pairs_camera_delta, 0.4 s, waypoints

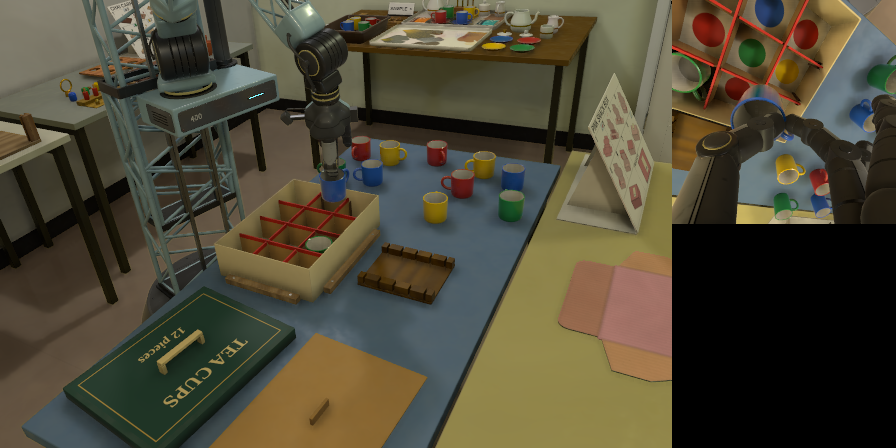R -6 -135 1334, 8 74 67, 5 -68 74, 0, tips 0 -11 175, 30 102 173, 0 9 177, -30 102 174. Base. Camera 767, -8 -85 -52

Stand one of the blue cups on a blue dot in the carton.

position x=-66 y=+44 z=-60 rotation rx=+0.8 ry=+12.3 rz=+7.7 thumb thumb_x=+0 thumb_y=+21 thumb_z=-11 index index_x=+0 index_y=-3 index_z=+1 middle middle_x=+0 middle_y=-34 middle_z=-20 ring ring_x=+0 ring_y=+6 ring_z=-4 | base forward=+0 left=+0 turn_left=+0.0
